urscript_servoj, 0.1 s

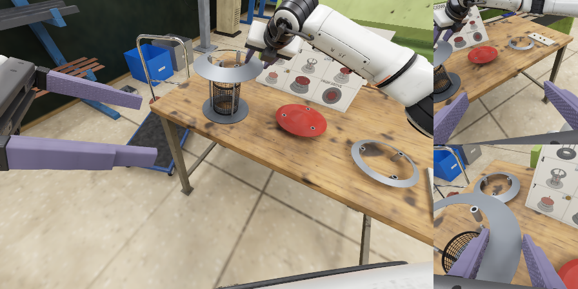R joints 82 35 -68 82 -133 74 66, 720 -221 205, 72 -4 -69, -26 -94 -22, 56. L joints 45 39 -5 135 -80 91 5, 348 79 298, 20 -83 -52, -95 -29 8, 128. Torso joints 368. Base. Camera 147 -10 473, 64 -8 -76, -13 -99 0
servoj([1.4349, 0.6034, -1.1922, 1.4336, -2.3258, 1.2934, 1.1472]) # right
rq_move(144) # right
servoj([0.7849, 0.6778, -0.0956, 2.3578, -1.3939, 1.5796, 0.0791]) # left
rq_move(0) # left
set_torso([0.368])
set_base([0.000, 0.000, 0.0000])

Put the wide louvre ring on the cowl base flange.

servoj([1.4240, 0.6098, -1.1903, 1.4450, -2.3313, 1.2831, 1.1596]) # right
rq_move(156) # right
servoj([0.7846, 0.6781, -0.0949, 2.3590, -1.3936, 1.5796, 0.0796]) # left
set_base([0.000, 0.000, -0.0001])
